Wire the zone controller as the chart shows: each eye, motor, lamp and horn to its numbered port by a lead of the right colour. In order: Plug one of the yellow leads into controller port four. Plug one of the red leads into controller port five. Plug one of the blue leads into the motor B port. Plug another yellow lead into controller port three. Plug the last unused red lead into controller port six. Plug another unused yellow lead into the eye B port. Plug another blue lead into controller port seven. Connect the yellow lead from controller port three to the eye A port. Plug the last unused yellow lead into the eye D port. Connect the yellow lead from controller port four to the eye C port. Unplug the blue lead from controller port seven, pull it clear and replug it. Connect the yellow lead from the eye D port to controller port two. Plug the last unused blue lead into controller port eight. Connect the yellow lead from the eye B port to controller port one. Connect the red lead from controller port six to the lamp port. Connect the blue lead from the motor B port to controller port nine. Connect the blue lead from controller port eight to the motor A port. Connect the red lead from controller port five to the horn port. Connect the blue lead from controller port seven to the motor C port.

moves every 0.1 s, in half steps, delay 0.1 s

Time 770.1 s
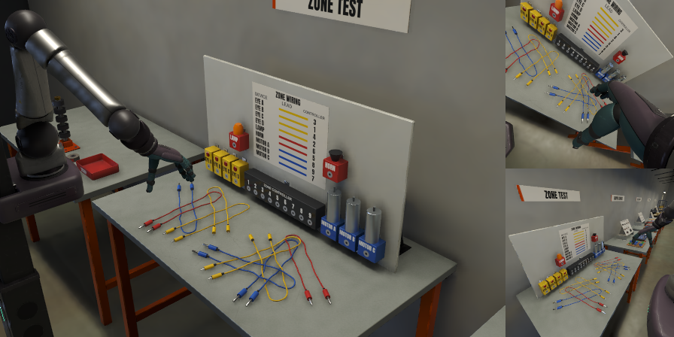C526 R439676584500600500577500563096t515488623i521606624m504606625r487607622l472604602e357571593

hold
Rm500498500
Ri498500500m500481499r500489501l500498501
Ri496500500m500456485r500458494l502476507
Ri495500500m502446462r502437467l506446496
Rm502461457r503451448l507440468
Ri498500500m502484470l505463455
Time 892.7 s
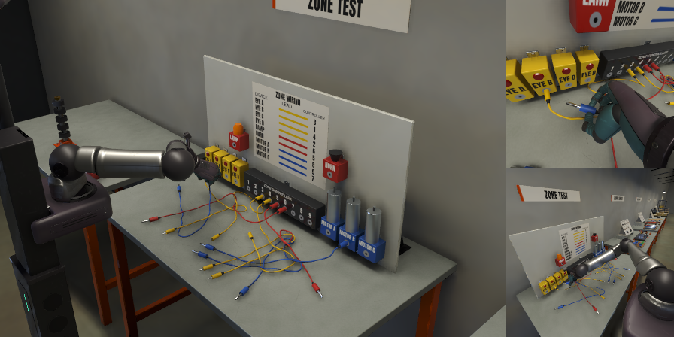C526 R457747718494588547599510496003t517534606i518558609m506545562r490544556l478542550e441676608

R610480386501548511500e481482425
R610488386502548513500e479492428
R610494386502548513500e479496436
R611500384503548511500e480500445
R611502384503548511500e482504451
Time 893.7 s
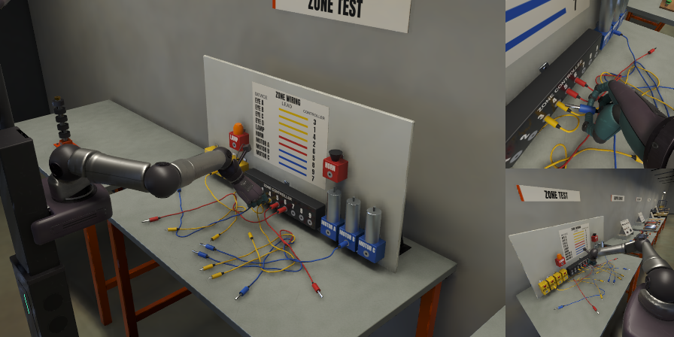C526 R504747671512586550573527437003t517534606i522558608m506545563r490544556l477542550e434677585

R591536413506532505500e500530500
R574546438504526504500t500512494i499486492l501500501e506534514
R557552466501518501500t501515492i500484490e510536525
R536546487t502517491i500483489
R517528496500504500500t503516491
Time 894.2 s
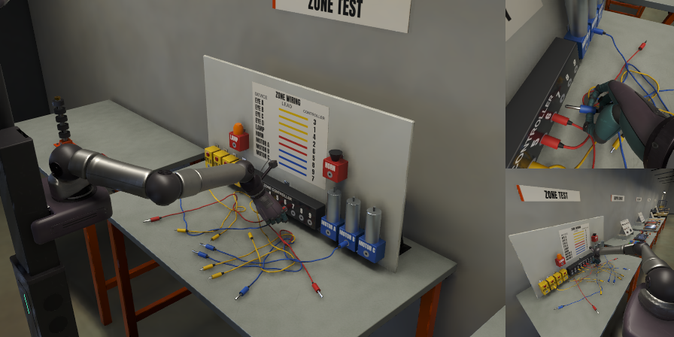C526 R520756659518585550560531426003t515534606i519558608m506545563r490544556l478542551e435683588

Rt503514493i503485491r500500499
Rt502510495i502488493m500500499l500500499
hold
hold
Rm500500501l500500501
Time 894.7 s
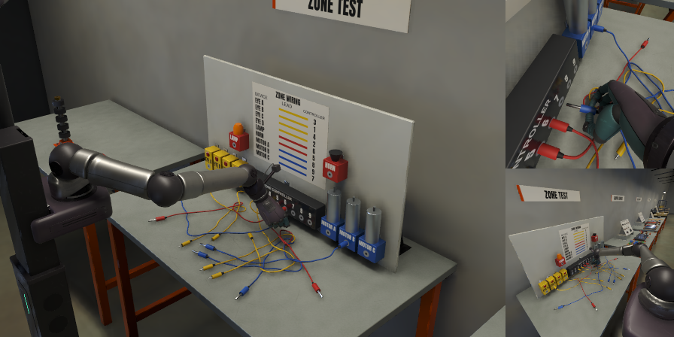C526 R521758659518585550559531426003t516534606i518558608m506545562r490544555l478542550e435684588

hold
R497498503
hold
hold
hold
Rt500510495l501500500
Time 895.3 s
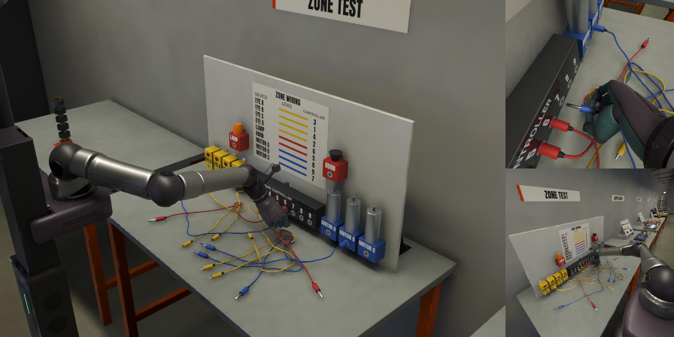C526 R521758659518585550559531426003t516534606i518558608m506545563r490544555l478542551e435684589

R500496503499502501500
R506496505497506503500
R509496508497506503500
R508498509
R506498508
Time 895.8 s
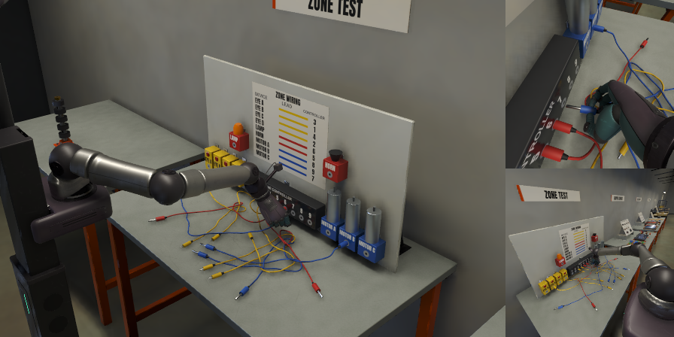C526 R522758660518585549557531424003t514534606i518558608m506545563r490544555l478542551e437684592

R506498508
R506496508
R506496508
R505496507
R503494511t502512494i503485491
